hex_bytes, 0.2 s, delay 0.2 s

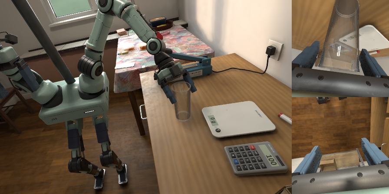R -443 207 434, 0 100 0, 99 0 11, 94. L 78 399 541, 35 74 -57, 85 0 52, 94. Camera 525, -11 57 81, 98 18 0

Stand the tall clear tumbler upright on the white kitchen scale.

8008008008008008000008008008008008008003BE
